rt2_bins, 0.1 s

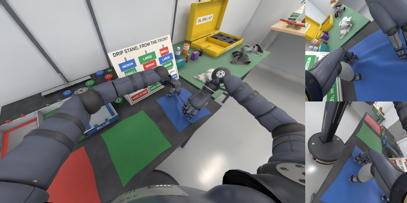R 412 -278 28, -1 3 -100, -47 88 3, 55, tips 13 12 127, 23 82 129, 2 84 130, -15 85 127, -31 85 110. L 560 -204 28, 1 -1 -100, -47 88 -2, 55, tips 14 -14 127, 23 -83 129, 2 -85 130, -15 -85 126, -32 -85 110. Base. Head -8 50. Camera 127 -11 508, 64 -9 -77, -14 -99 0

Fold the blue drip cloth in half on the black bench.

0 128 129 128 127 127 127 1 128 127 127 128 130 127 128 130 127 128 129 128 129 131 126 128 127 128 128 128 127 0 128 129 128 128 128 128 128 128 128 129 127 128 128 126 127 128 128 128 128 128
